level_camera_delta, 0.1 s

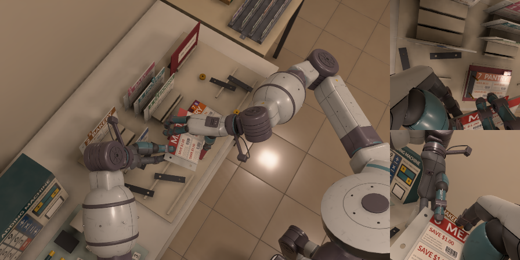R 78 1191 510, -35 94 6, -91 -35 24, 119, tips 21 -14 152, 30 129 154, 6 130 154. L 19 1178 461, 94 25 25, 28 -96 -9, 0, tips 22 -48 153, 30 -68 154, 5 -68 154. Base. Camera 1386, 8 91 41, 100 -9 0

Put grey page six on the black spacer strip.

R500500500500500500498t500507502i500498501m500497501 L500500500t500488496i500508497m501505498 B500500500
